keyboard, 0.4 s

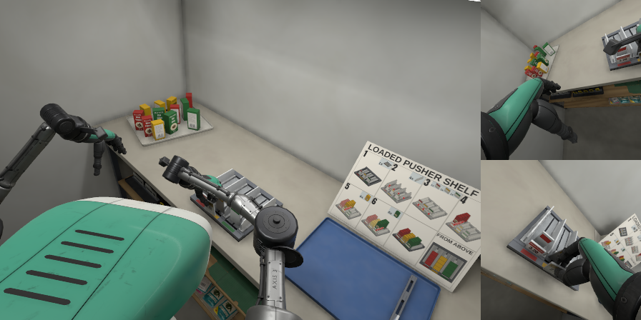R -67 690 674, 10 99 -7, 71 -2 71, 1, tips 14 38 124, 24 53 125, 6 54 125, -10 42 56, -22 42 51. L -372 544 690, 0 100 0, -32 0 -95, 96, tips 15 12 123, 21 -106 124, 4 -106 125, -13 -107 122, -28 -104 102. Base. Camera 772, 4 60 80, 100 -6 0

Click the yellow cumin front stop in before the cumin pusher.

R> d5 w4 x1
